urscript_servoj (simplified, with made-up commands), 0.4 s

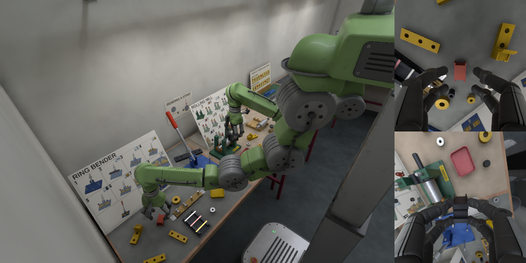R joints -25 -16 67 62 61 -149 -75, 448 -26 188, 0 0 -100, -95 32 0, 21, tips 19 -18 146, 18 19 146, -18 19 146, -18 -18 146. L joints 40 8 36 50 141 116 -38, 446 504 66, 0 0 -100, 76 65 0, 43, tips 18 29 147, 18 -29 147, -18 -29 147, -18 29 146. Torso joints 825. Base. Camera -61 698 841, 61 -55 -58, -71 -71 -7
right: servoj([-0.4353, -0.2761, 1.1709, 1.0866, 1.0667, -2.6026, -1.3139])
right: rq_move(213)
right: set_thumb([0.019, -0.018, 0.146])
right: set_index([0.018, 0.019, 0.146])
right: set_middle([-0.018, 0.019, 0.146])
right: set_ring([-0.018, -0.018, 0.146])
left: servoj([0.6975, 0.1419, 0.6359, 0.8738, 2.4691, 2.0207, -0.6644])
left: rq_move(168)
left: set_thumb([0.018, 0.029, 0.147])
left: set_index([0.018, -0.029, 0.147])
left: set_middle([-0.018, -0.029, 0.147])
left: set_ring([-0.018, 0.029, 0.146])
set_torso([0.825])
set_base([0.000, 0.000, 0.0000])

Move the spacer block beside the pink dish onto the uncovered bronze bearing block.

right: servoj([-0.4097, -0.1460, 1.2514, 0.8766, 1.0601, -2.5902, -1.0317])
right: rq_move(243)
right: set_thumb([0.019, 0.004, 0.135])
right: set_index([0.018, -0.011, 0.130])
right: set_middle([-0.018, -0.013, 0.130])
right: set_ring([-0.018, 0.014, 0.129])
left: servoj([0.6980, 0.1400, 0.6371, 0.8755, 2.4689, 2.0214, -0.6652])
left: rq_move(167)
left: set_thumb([0.018, 0.030, 0.147])
left: set_index([0.018, -0.030, 0.147])
left: set_middle([-0.018, -0.030, 0.147])
left: set_ring([-0.018, 0.030, 0.147])
set_base([0.000, 0.000, -0.0001])
